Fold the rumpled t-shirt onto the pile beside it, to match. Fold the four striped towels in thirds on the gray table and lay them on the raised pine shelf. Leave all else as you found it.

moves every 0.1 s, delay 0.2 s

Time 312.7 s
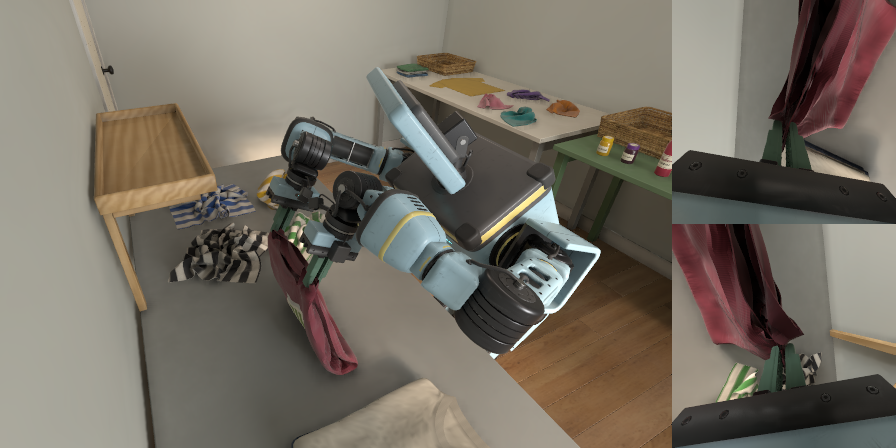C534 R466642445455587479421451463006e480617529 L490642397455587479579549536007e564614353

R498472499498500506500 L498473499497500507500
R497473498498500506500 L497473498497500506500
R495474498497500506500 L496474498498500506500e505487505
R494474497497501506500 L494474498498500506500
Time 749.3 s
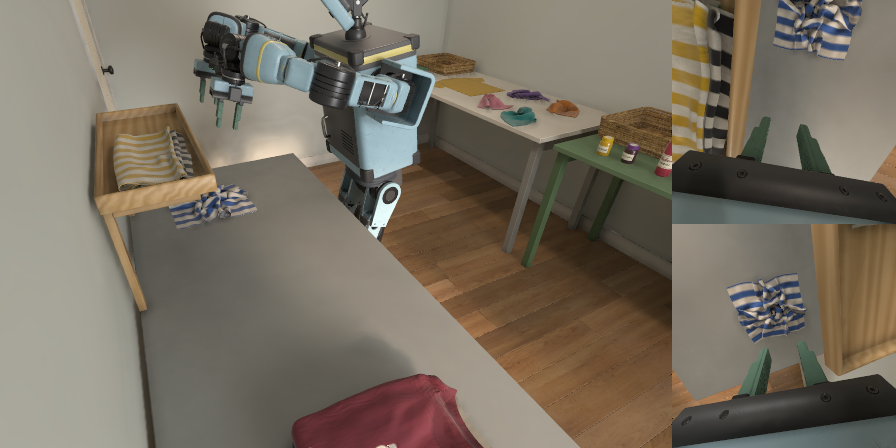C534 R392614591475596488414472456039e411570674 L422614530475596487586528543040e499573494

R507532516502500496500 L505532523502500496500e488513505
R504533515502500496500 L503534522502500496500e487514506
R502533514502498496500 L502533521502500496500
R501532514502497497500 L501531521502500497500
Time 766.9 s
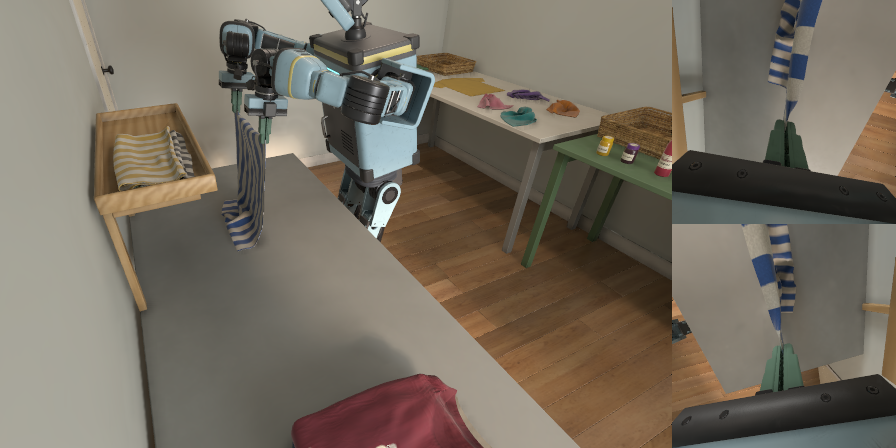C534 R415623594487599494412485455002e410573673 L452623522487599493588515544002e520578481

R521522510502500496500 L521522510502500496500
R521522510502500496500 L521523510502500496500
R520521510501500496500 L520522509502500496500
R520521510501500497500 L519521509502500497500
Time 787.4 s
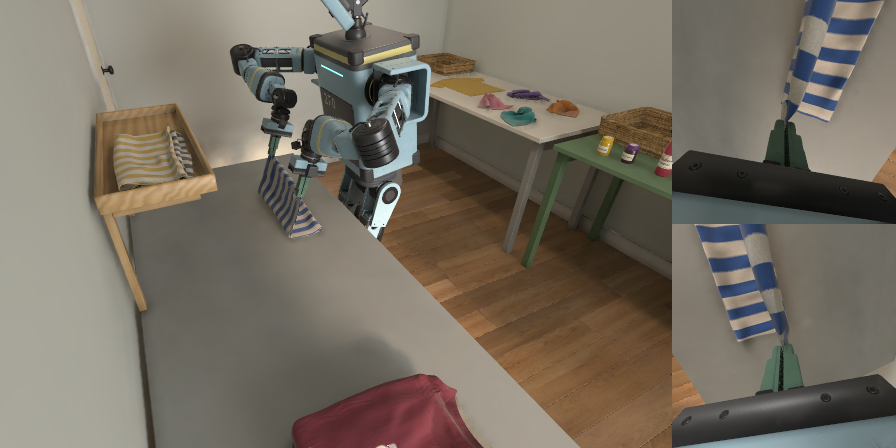C534 R435663605472595485415468457002e407590674 L471668532472595486585531542002e527599477

R486462494 L490463495501500498500
R485463494 L489464495
R485463493500500501500 L487463493
R484463492e505479503 L485463493
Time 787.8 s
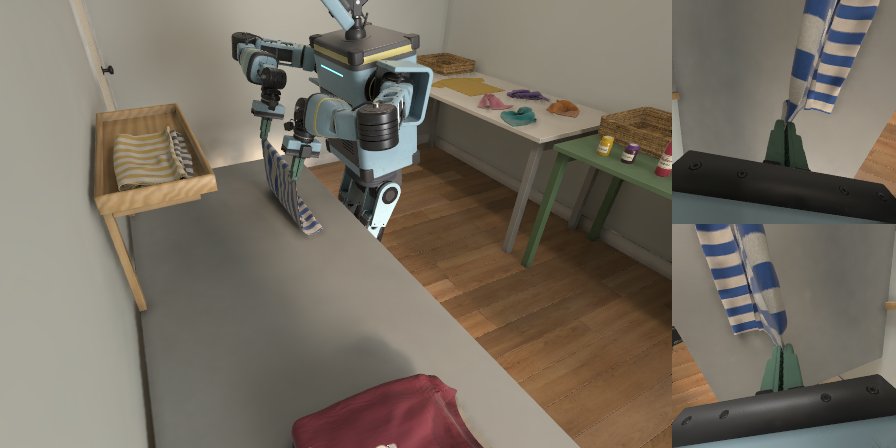C534 R430645602475596487414472457002e408581677 L467651531475596488586528543002e527589477

R483463492e505479502 L483464492
R483464492e505482501 L483464492
R483466491 L483465491
R483467491500500501500 L482465491499500501500
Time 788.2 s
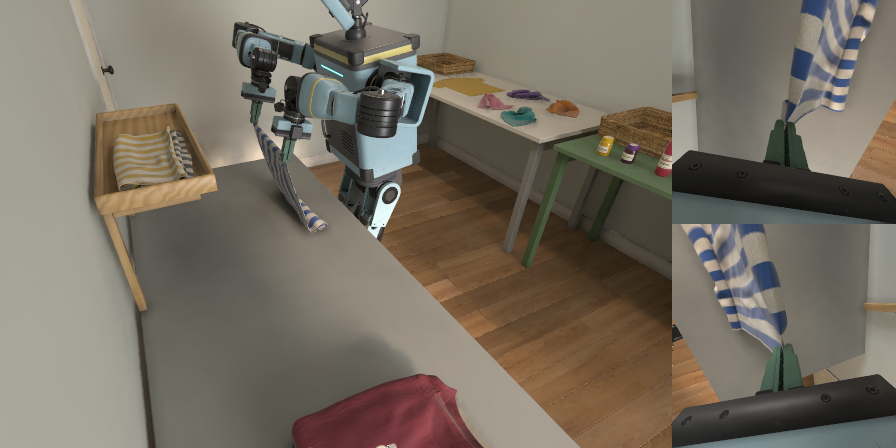C534 R423629599475596487414472457002e410573678 L460635527475596488586528543002e526582478

R483470492 L482470491e494485505
R483471492500501501500 L482471492
R484473492 L484473492
R485477493500500501500 L485476493499500501500
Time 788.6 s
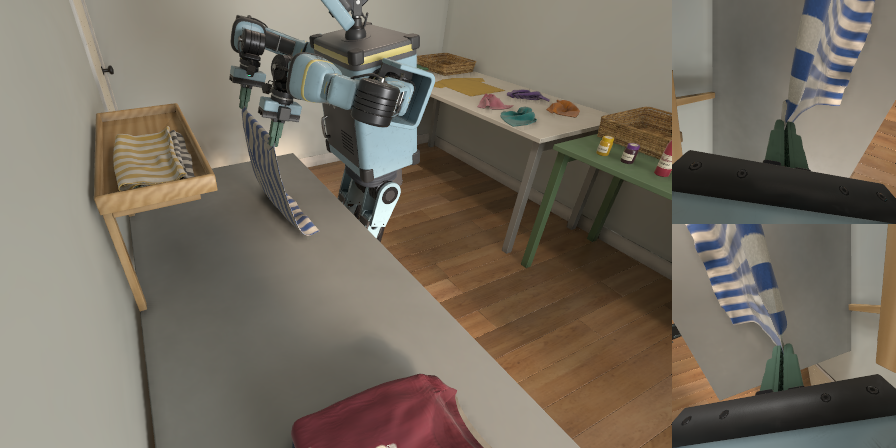C534 R416615595475596487415471457002e412567677 L453621523475596488586528543002e524576480

R485478493 L485478493
R486480493499500501500 L486480493
R487481493 L487481493500500501500
R487482493500500501500 L487481494
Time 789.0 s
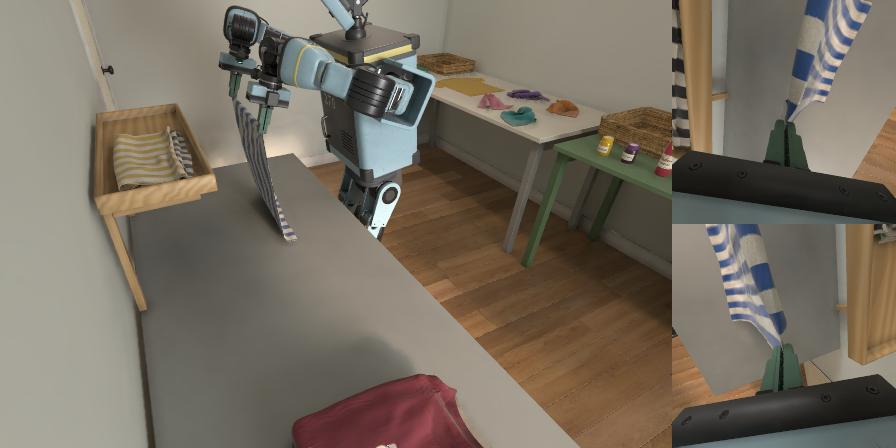C534 R410605592474596487415471457002e413564674 L447611520474596487586529543002e520572482

R487482494500500502500 L487482494499500501500
R487482494e504491494 L487483494
R487483494e504491494 L487483494499500501500
R488484494499500501500 L488484494
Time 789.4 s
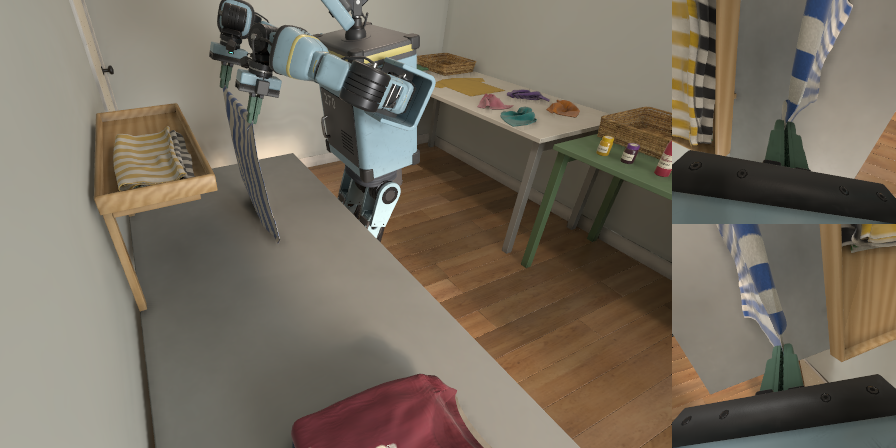C534 R404597589472595486415469457002e414561671 L441603518473595487585530542002e517569485

R488486494 L488486494500500501500
R488486494 L488486494500500502500e496491505
R489488494500500501500 L489487495
R489489495 L489488495499500501500
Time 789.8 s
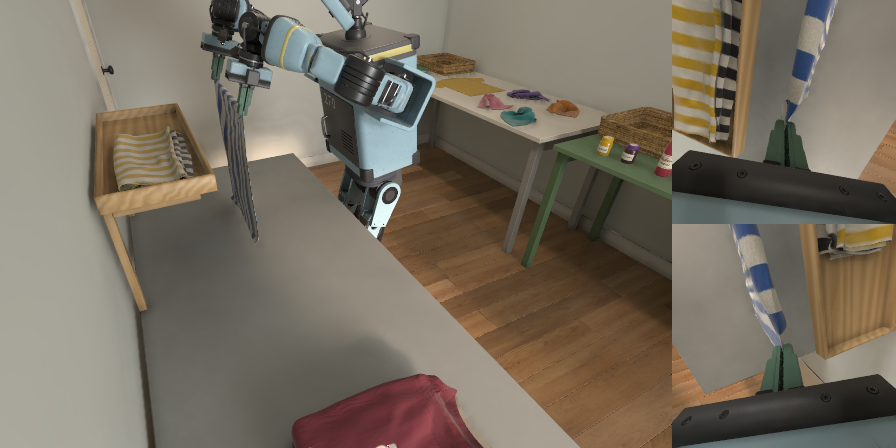C534 R399590587472595485415468457002e415559668 L436596515472595486585531542002e515566487

R489489495499500502500 L489489495
R489491495 L489492495499500501500
R490493495 L490494495
R491495495500500501500 L491495495
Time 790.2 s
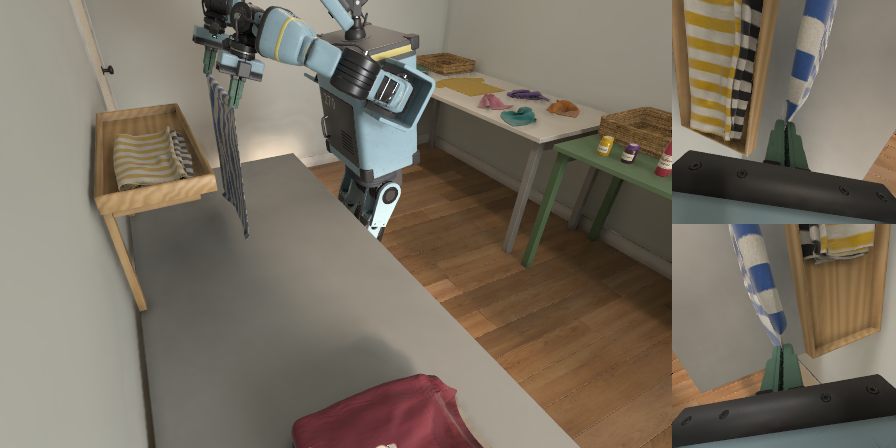C534 R394586585470594484416466458002e416558665 L431591513471594486585533542002e512564489

R494498497 L495497497500500501500
L498499499
L500500500
hold
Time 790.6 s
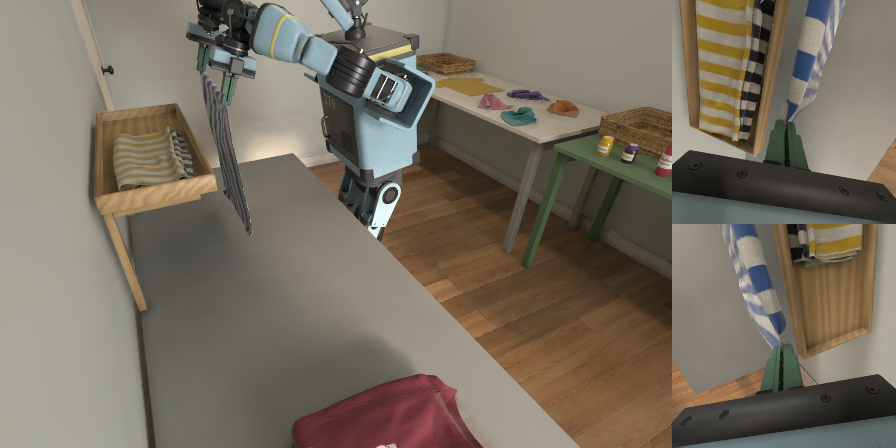C534 R391584583469594484416466458002e416558663 L428589511469594485584534542002e510564490

hold
hold
hold
hold
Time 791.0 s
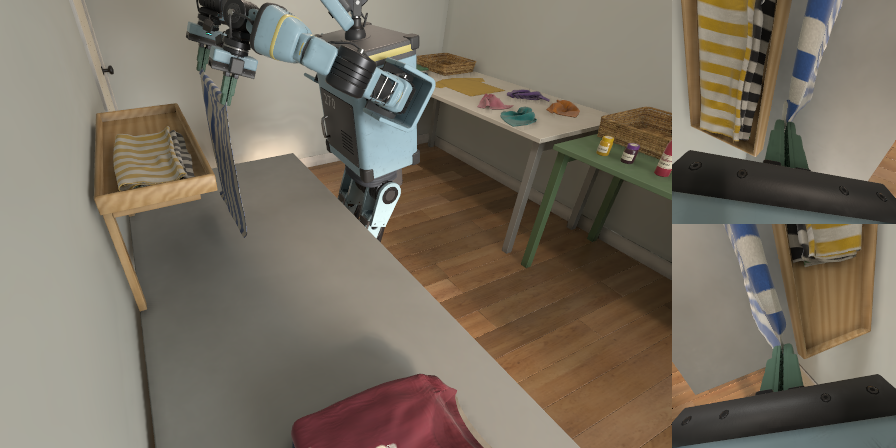C534 R391584583469594484416465458002e416558663 L428589511469594485584534542002e510564490

hold
hold
hold
hold
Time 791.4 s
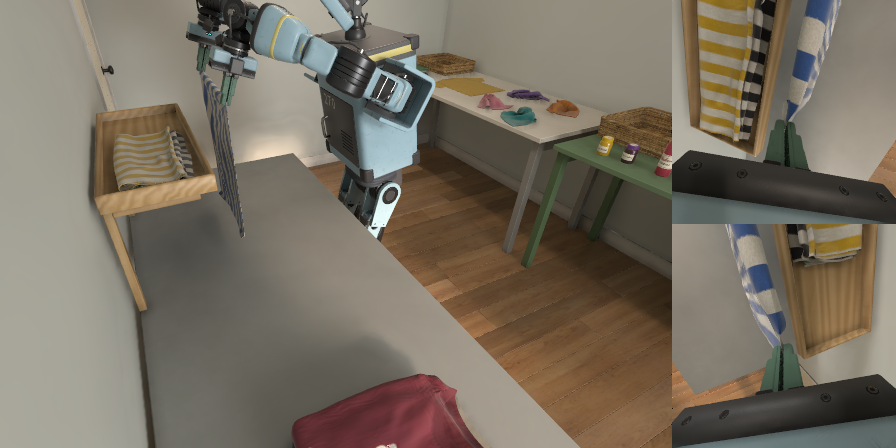C534 R391584583469594484416465458002e416558663 L428589511469594485584534542002e510564490

hold
hold
hold
hold
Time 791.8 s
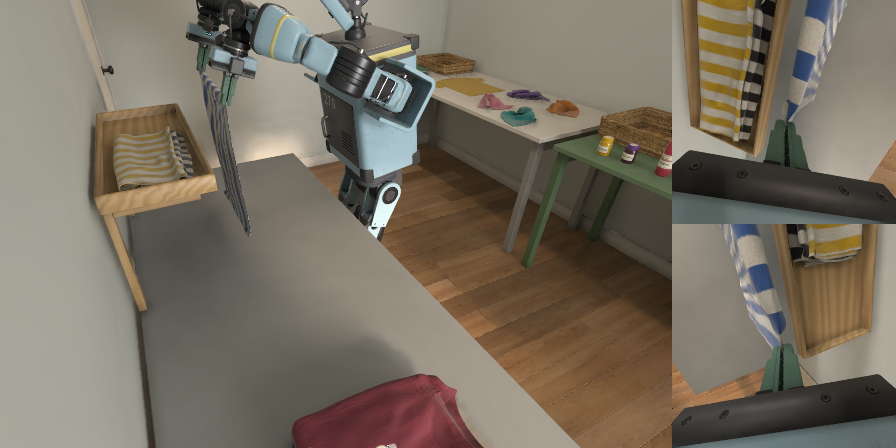C534 R391584583469594484416465458002e416558663 L428590511469594485584534542002e511564490

hold
hold
hold
hold
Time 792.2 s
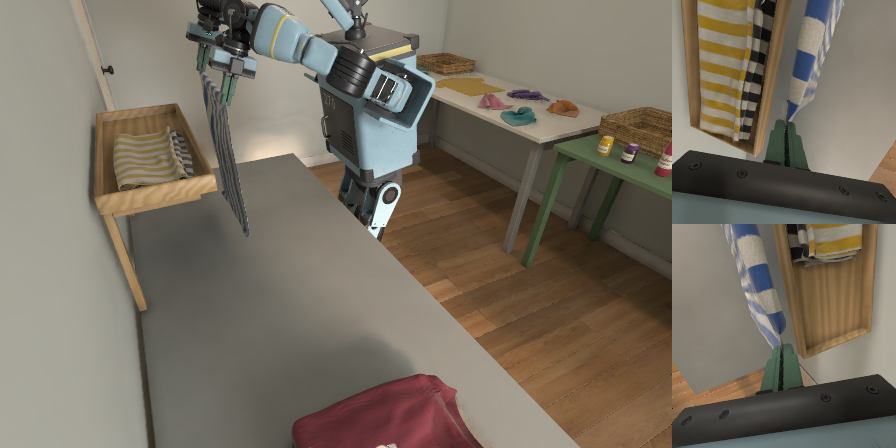C534 R391584583469594484416465458002e416558663 L428589511469594485584534542002e511564490

hold
hold
hold
hold
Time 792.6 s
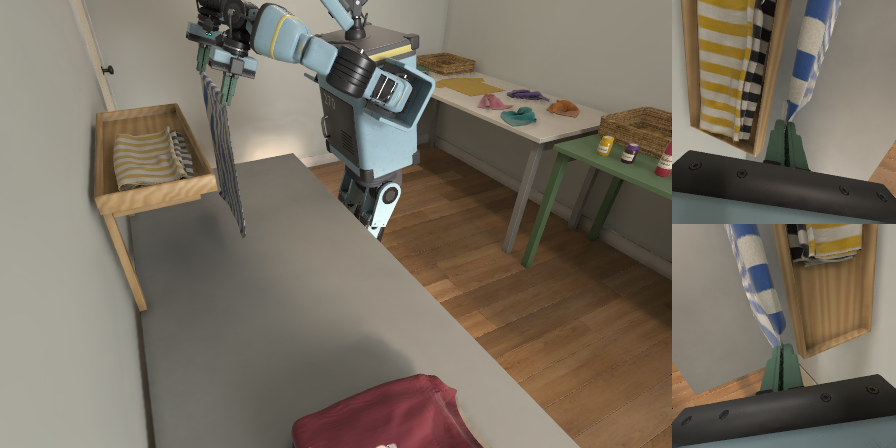C534 R391584583469594484416465458002e416558663 L428589511469594485584534542002e511564490

hold
hold
hold
hold
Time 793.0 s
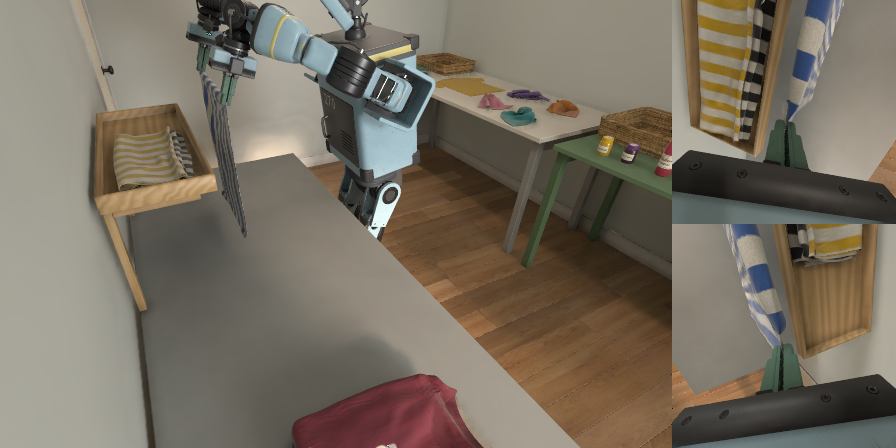C534 R391584583469594484416465458002e416558663 L428589511469594485584534542002e510564490

hold
hold
hold
hold
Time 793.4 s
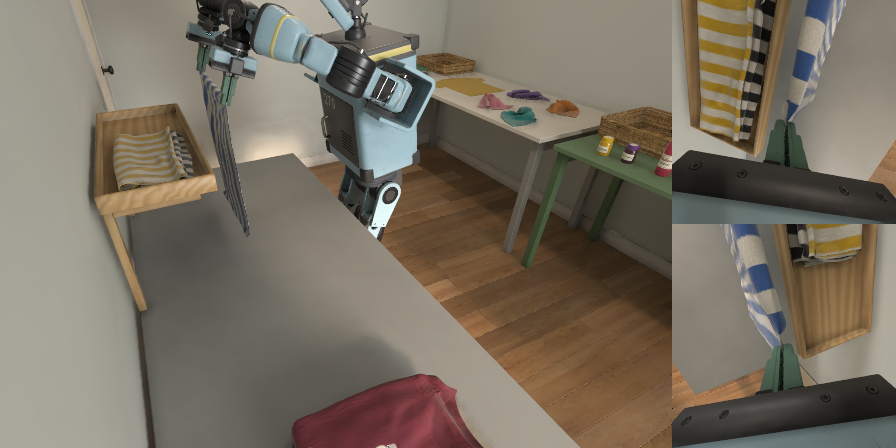C534 R391584583469594484416465458002e416558663 L428589511469594485584534542002e510564490

hold
hold
hold
hold
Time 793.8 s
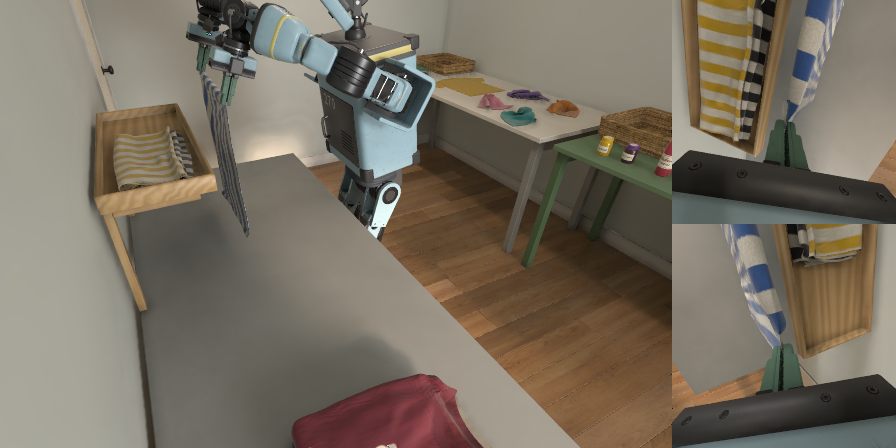C534 R391584583469594484416465458002e416558663 L428590511469594485584534542002e510564490

hold
hold
hold
R499504499 L498508499
R498509498 L496515499
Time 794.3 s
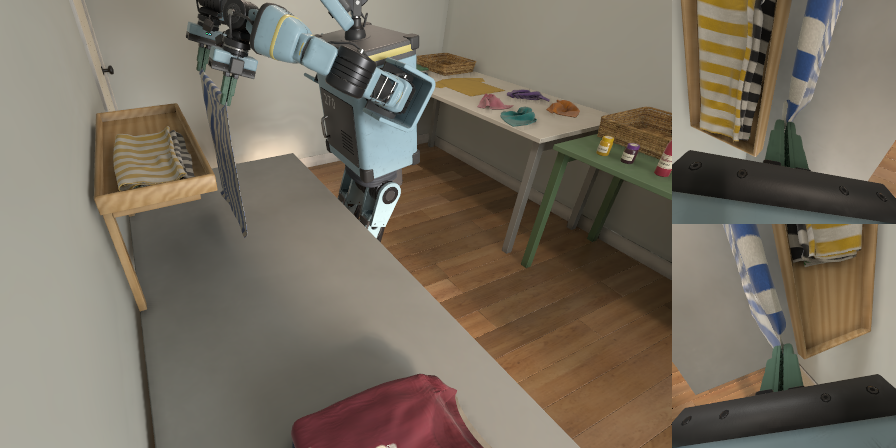C534 R391584583469594484416465458002e416558663 L428590511469594485584534542002e510564490

R497512498 L496518499
R498511498e499502501 L498516499500499500500
R499510499 L499515500
R500509500 L500514501
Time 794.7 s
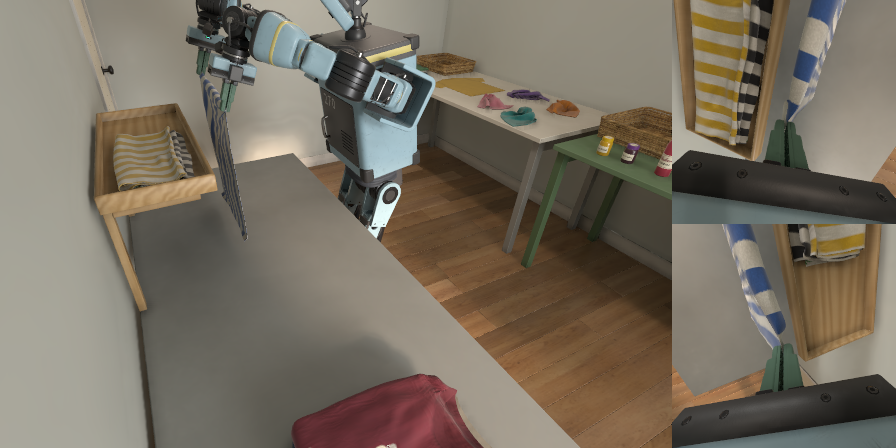C534 R390588582469594484416466458002e415560663 L427595511469594485584534542002e510567489

R501511501501500499500 L502513501500500499500
R503511502501500498500 L503511501500500498500
R505511503501500497500 L505511502501500498500
R507511504 L507511503501500498500
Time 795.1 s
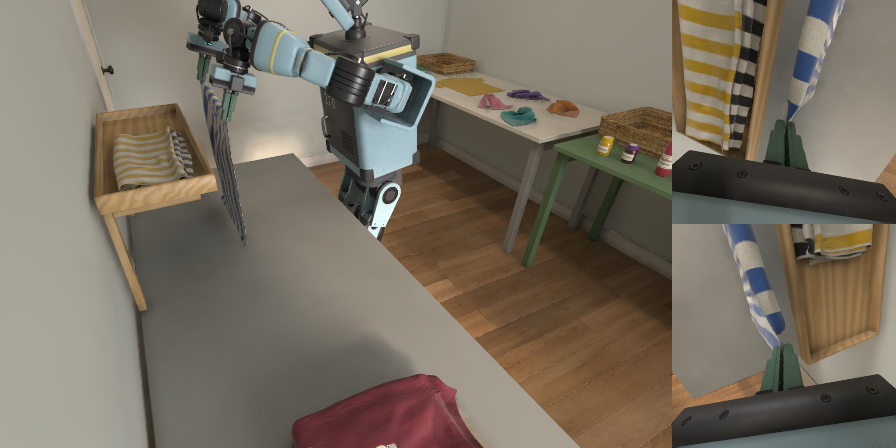C534 R390592582470594485416467457002e415561664 L427601511470594485584533543002e510570488

R509512504501500498500 L509511504501500498500
R511512505501500498500 L511511505501500497500
R512512506501500497500 L512513505501500497500e506502497
R513513507501500497500 L513514506501500498500e507502496
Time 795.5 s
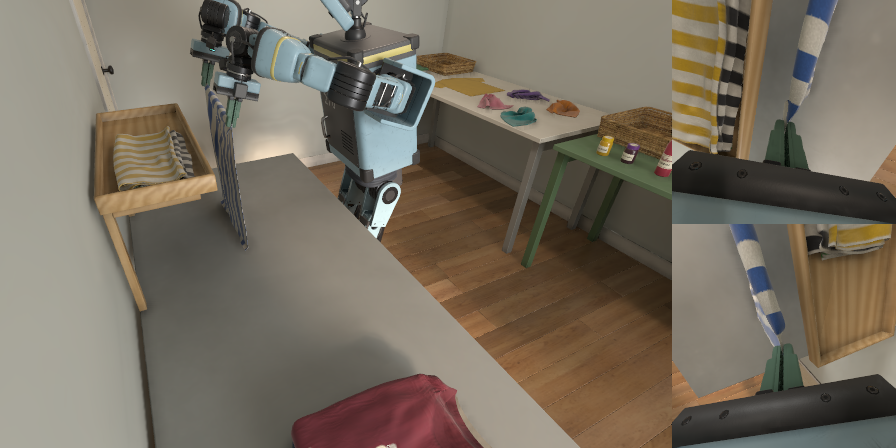C534 R394597584473595486415470457002e413563666 L430606512473595486585530543002e511572486

R515514507502500497500 L515514507502500498500
R515517508502500497500 L516516508502500496500
R516515508502500497500 L515515507502500496500
R516517508502500497500e499503507 L516517508502500497500
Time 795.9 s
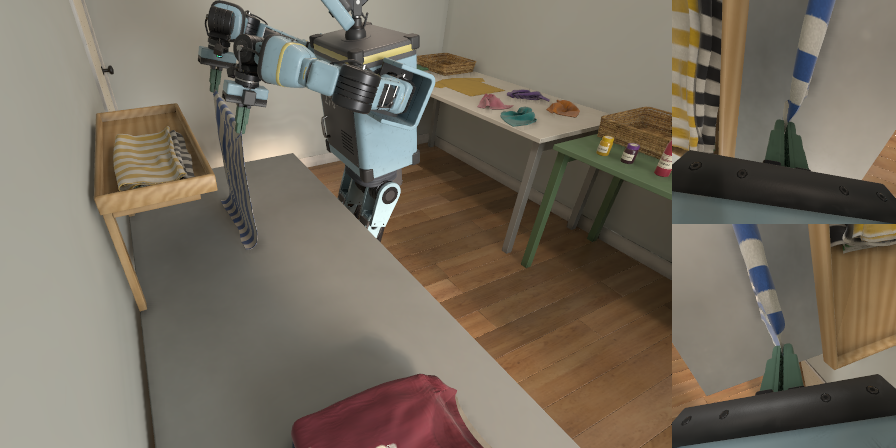C534 R400603587477597488414474457002e412566669 L436612515477597488586526544002e514573484

R517519509502500496500 L517519509502500497500
R519519509502500496500 L519519509501500496500
R520521509502500496500 L520521509502500495500
R520521510502500496500 L520522509502500496500
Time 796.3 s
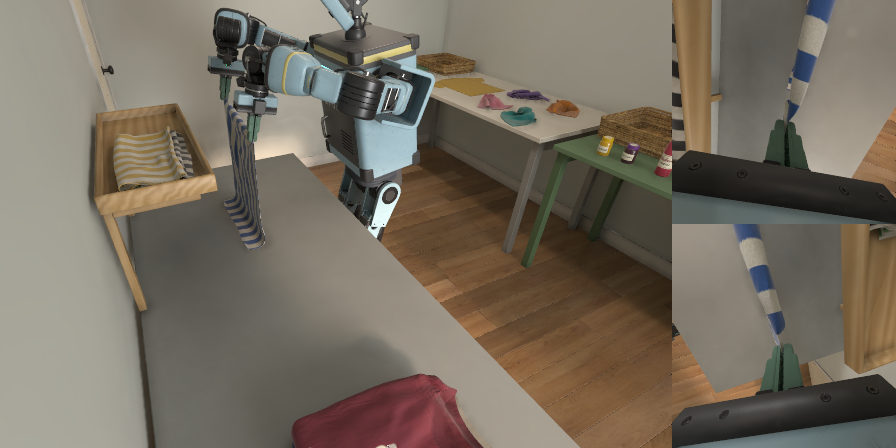C534 R407611591481598491413479456002e412568671 L443620519481598491587521544002e517577482

R520521511502500496500 L520522509502500496500
R521522511502500496500 L521522510502500496500e507506496
R521523510502500495500 L521522511502500496500
R521522510502500495500 L521522510502500496500
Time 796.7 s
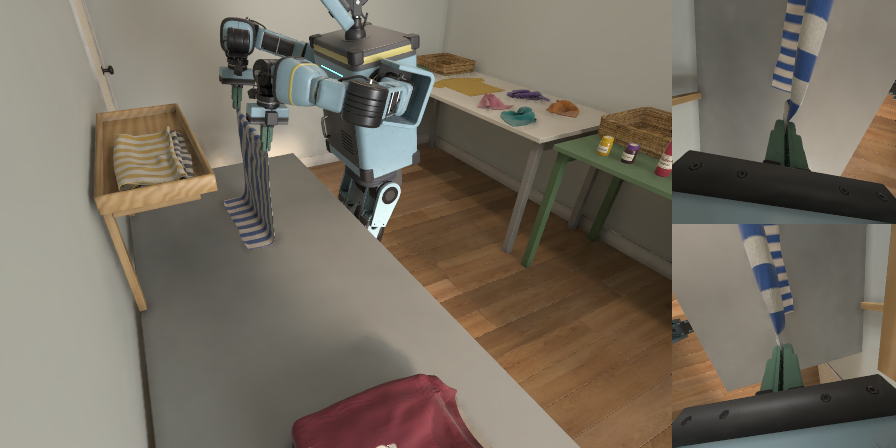C534 R415620595487599494412485456002e410572674 L452629523487599493588515545002e520580480

R520522510502500496500e498508505 L520522510502500496500
R520521510502500496500e499506504 L520521509502500496500
R519520510 L520520509502500496500
R519520509501500497500 L519520509502500497500
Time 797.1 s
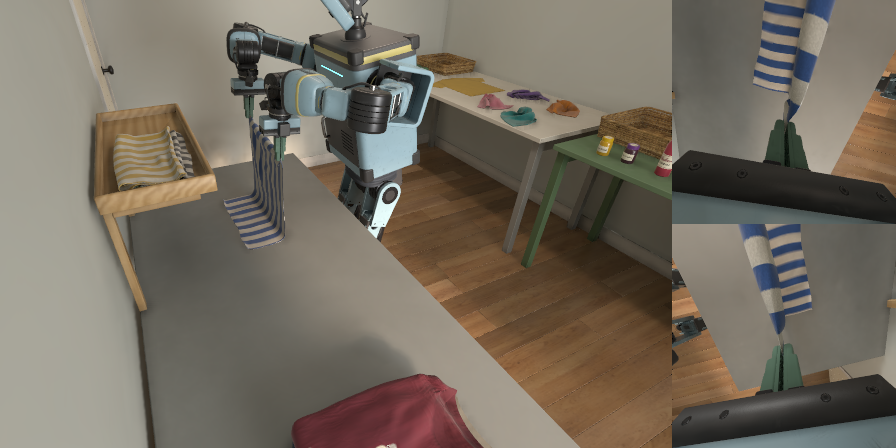C534 R424630599492600496411492455002e410576676 L460639528492600496589509545002e522584479

R518520509501500497500 L518520509501500497500
R518519509501500497500 L517520508501500497500
R517518509501500497500 L517519508501500497500
R517519509502500497500 L518519508501500498500
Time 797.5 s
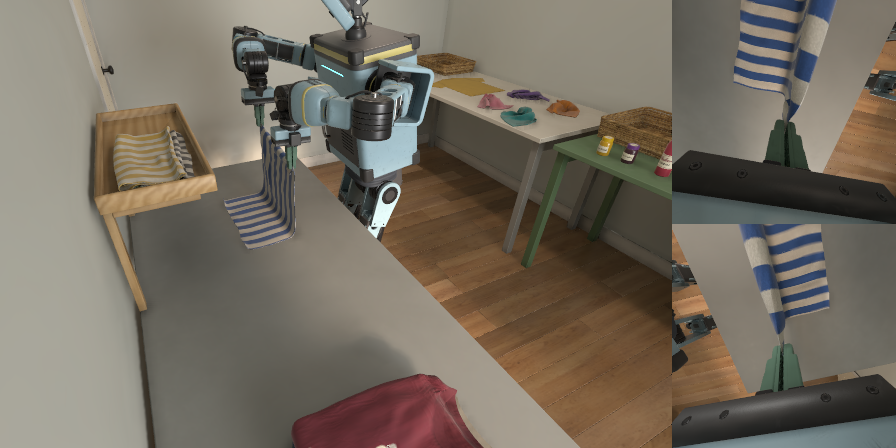C534 R432639603497600498411496455002e409580677 L468648532497600498589504545002e524588478

R517519509502500497500 L518519508501500498500
R518518508501500497500 L517519508502500497500
R517517508501500498500 L516518508502500497500
R517518508501500497500e499507498 L517518508501500497500e501506499
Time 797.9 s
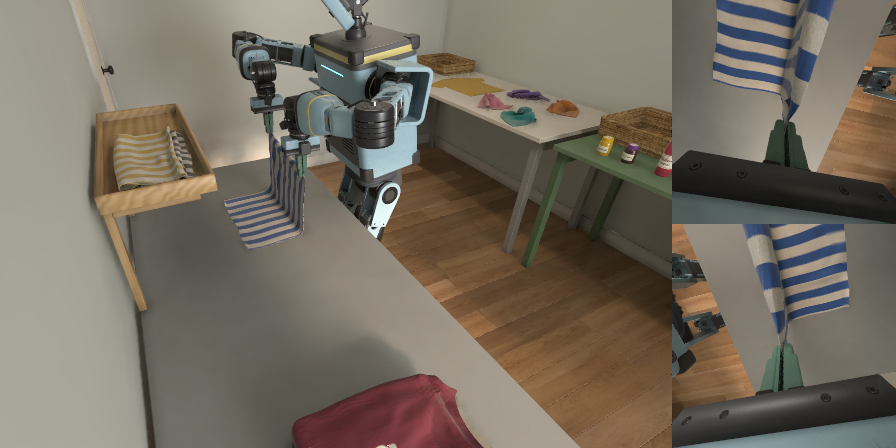C534 R439647607501600500411501455002e408585676 L476656535500600500589500545002e525593477

R516518508501500497500 L516517508501500497500
R515516508501500497500 L515516507
R509510505 L509510504501500499500
hold
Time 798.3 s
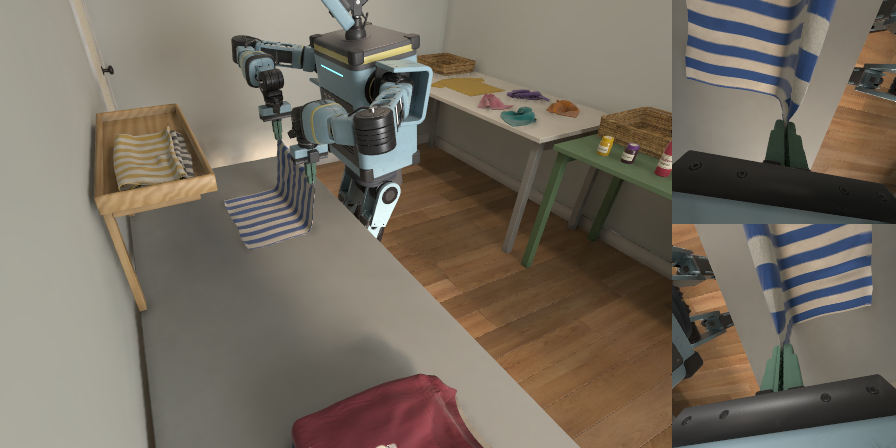C534 R446655610504600502411505456002e407588676 L483664539504600502589495545002e525596477

L500500500
hold
hold
hold
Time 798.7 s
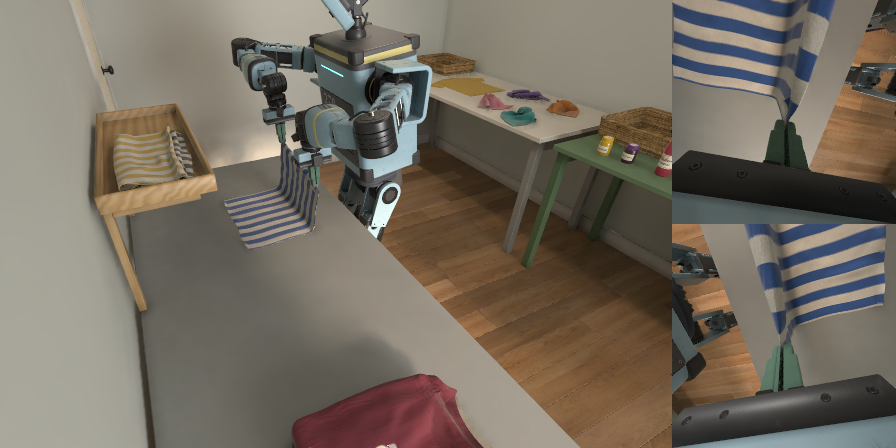C534 R448656611505600502411506456002e407589676 L484665540505600503589495545002e526597477

hold
hold
hold
hold
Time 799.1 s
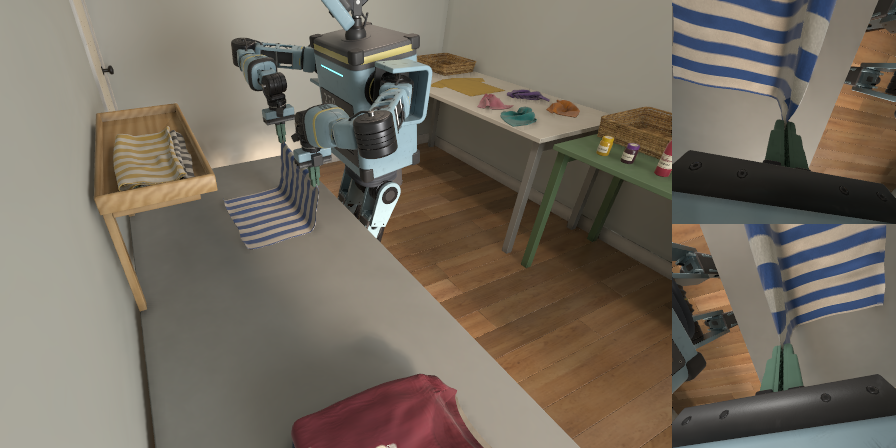C534 R448656611505600502411506456002e407589676 L484665540505600502589495545002e526597477

hold
hold
hold
hold
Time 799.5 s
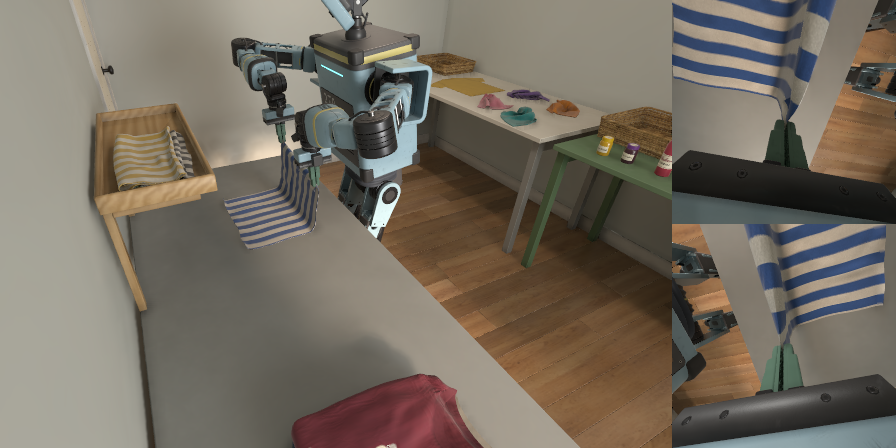C534 R448656611505600502411506456002e407589676 L484665540505600502589495545002e526597477

hold
R509513505502500497500 L510514504501500496500
R518527510504500494500 L518528508503501493500
R520532510504499492500 L519532509504501492500
R516528508504499492500 L516528508504500493500
R512527507504500493500 L512525506503500493500
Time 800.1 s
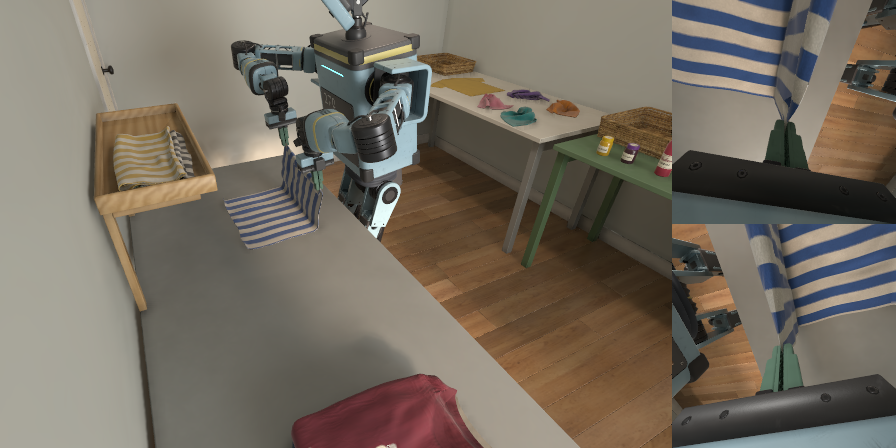C534 R452664614511599506411512456002e407596674 L489673542511599505589487544002e525602478

R508525505504500493500 L509523504503500493500
R503523502502500496500 L503520501
R498522499499500501500e501510497 L499519499500500500500e497506502
R496521498498500503500e500508496 L496517498499500503500
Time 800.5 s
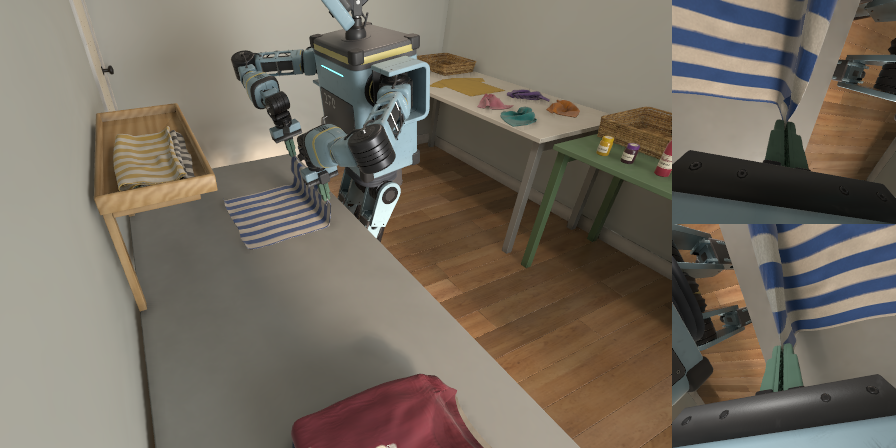C534 R457675616521597511413524456002e407604674 L494684544521597510587476544002e524608479

R494520497499500503500e501508497 L495515498498500503500
R492518496499500503500e501509498 L494513497498500503500
R491515495498500503500e501506498 L493510497498500504500
R490516495497500505500 L494511497498500506500
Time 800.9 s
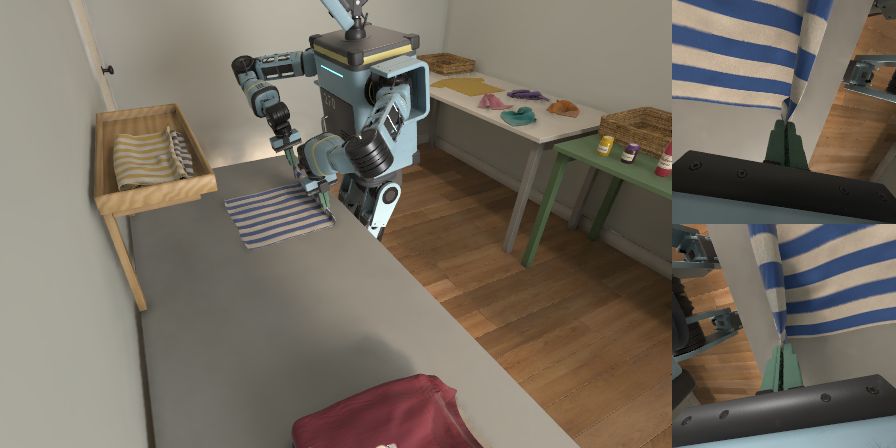C534 R455684615517598510412520456002e408608672 L492691543518598508588480544002e522610479

R488514493495500509500 L492508496496500509500
R486512492495500511500 L491507496495500510500
R484512492495500511500 L491506496495500511500
R482511492494500510500 L490505495495500511500
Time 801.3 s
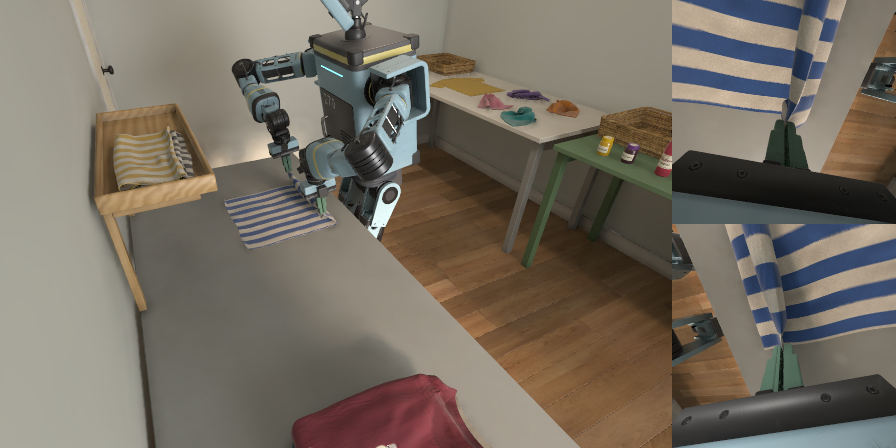C534 R450690612508600504411509455002e408610671 L489695542508600503589491545002e523613480

R482509491494500510500 L489504495495500511500
R482507491495500511500 L488504495495500511500
R482506490495500511500 L487503494495500511500
R481505490495500511500 L486502493495500510500
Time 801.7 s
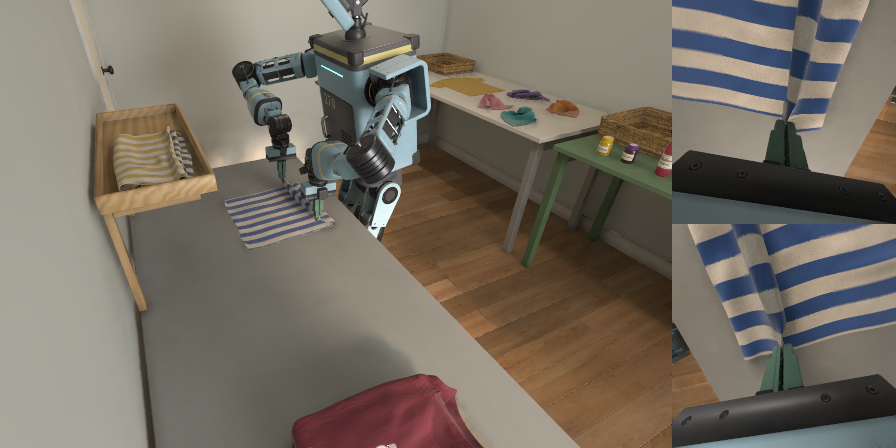C534 R442695609492600496411491455002e408612670 L484697540492600496589509544002e524615480

R481504490494500511500 L486501493495500510500
R484505492494500510500 L488502494495500511500
R489505495495500510500e501505497 L491503496495500511500
R495507497496500507500e502506496 L496505498496500507500
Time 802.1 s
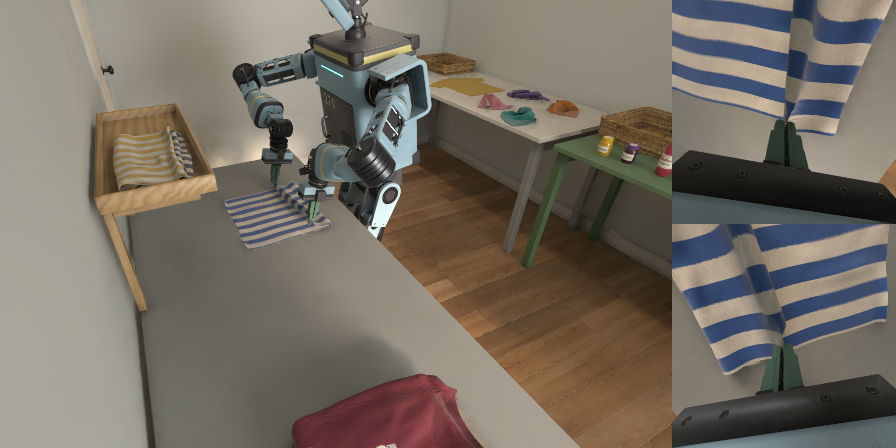C534 R434697605477597489414474457002e409614670 L478698537477597488587526543002e525617480

R500510500498500504500e502508497 L501508501498500504500
R504513502499500502500e503511498 L505513502499500503500
R507514503499500502500e504512498 L507515503499500502500
R506509503 L505509502
